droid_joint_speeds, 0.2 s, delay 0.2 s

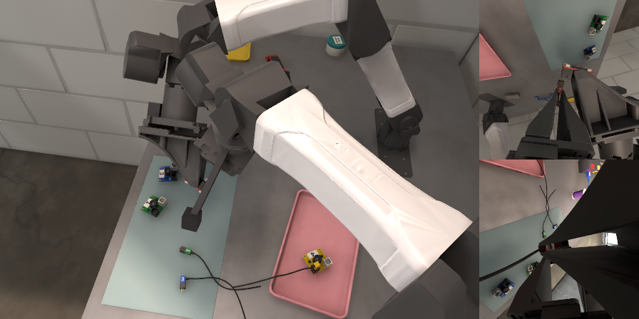R joints 18 36 66 58 45 27, 449 -34 142, 2 74 -67, 1 67 74, 37. L joints 43 33 56 65 71 -68, 416 -55 157, 8 -52 -85, 89 -34 29, 8. Camera 343 302 661, 7 -59 -80, -99 -14 2

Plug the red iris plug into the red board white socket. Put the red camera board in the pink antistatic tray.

[0.00, 0.00, 0.00, 0.00, -0.02, 0.00, 0.64, -0.04, 0.00, 0.03, -0.01, -0.01, 0.00, 1.00]
